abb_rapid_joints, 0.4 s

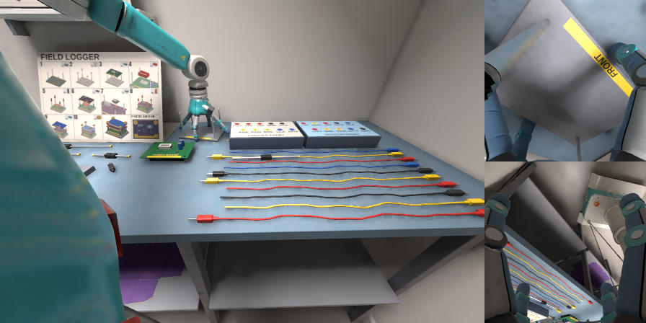R joints 79 72 -75 97 -74 80 74, 471 -304 198, -4 18 -98, -83 54 13, 126, tips 0 -73 123, 72 0 123, 0 72 123, -72 0 123. L joints 59 79 -89 72 -77 58 -143, 433 579 11, 0 1 -100, -82 -57 0, 107, tips 0 60 122, 96 0 109, 0 -60 122, -96 0 109. Torso joints 506. Base. Head 46 34. Camera 137 63 268, 58 59 -56, 72 -70 0
T_ROB_R: MoveAbsJ [79.2,71.6,-74.6,97.1,-73.7,79.9,74.4], vmax, fine, tool0;
T_ROB_R: g_MoveTo 126.1;
T_ROB_R: Set_thumb [0.0,-72.6,123.2];
T_ROB_R: Set_index [72.4,0.0,123.3];
T_ROB_R: Set_middle [0.0,72.4,123.3];
T_ROB_R: Set_ring [-72.4,0.0,123.3];
T_ROB_L: MoveAbsJ [58.6,79.2,-89.0,72.5,-77.2,57.7,-143.0], vmax, fine, tool0;
T_ROB_L: g_MoveTo 107.4;
T_ROB_L: Set_thumb [0.0,60.4,122.4];
T_ROB_L: Set_index [95.8,0.0,109.0];
T_ROB_L: Set_middle [0.0,-60.3,122.4];
T_ROB_L: Set_ring [-95.8,0.0,109.0];
Set_torso [505.8];
Set_base [0.0,0.0,0.0];
Set_head [45.8,34.4];

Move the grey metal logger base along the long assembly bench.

T_ROB_R: MoveAbsJ [79.3,71.5,-74.6,97.1,-73.7,80.0,74.4], vmax, fine, tool0;
T_ROB_L: MoveAbsJ [58.4,79.0,-89.1,72.3,-77.3,57.5,-143.0], vmax, fine, tool0;
T_ROB_L: g_MoveTo 88.9;
T_ROB_L: Set_thumb [0.0,25.9,120.4];
T_ROB_L: Set_index [91.1,0.0,112.7];
T_ROB_L: Set_middle [0.0,-7.8,111.6];
T_ROB_L: Set_ring [-91.1,0.0,112.7];
Set_base [-0.1,0.0,0.0];
Set_head [45.6,34.4];
